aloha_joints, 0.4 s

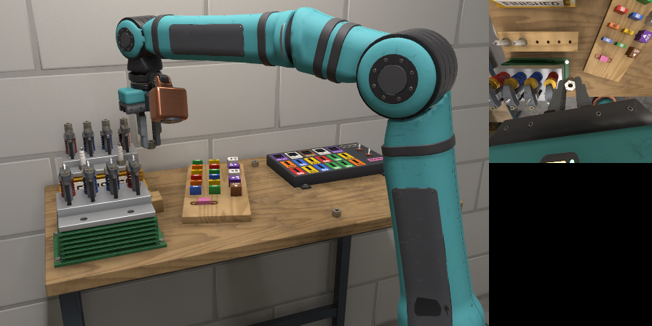R joints -25 7 85 0 87 -159, 672 285 195, 0 -1 -100, 8 -100 1, 18. Base. Camera -335 613 531, 82 -46 -35, -49 -87 0
[-0.439, 0.131, 1.489, -0.007, 1.526, -2.781, 0.16, 0.000, 0.000, 0.000]

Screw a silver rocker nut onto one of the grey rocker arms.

[-0.620, 0.234, 1.288, 0.002, 1.618, -2.844, 0.00, 0.000, 0.000, 0.000]
